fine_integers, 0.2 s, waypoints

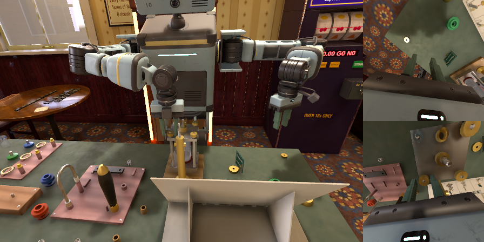R 433 0 969, 0 0 -100, -9 100 0, 34. L 344 419 961, 0 0 -100, 54 -84 0, 34. Base. Camera 1042 137 1346, -87 -13 -47, -12 99 -5
43273,4,96856,1416,-31350,24,3413,34411,41948,96128,30146,8827,8,3416,0,0,0

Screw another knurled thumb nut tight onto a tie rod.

43277,-1,96852,1416,-31349,25,3413,34437,41972,96102,30145,8827,10,3416,4,3,0
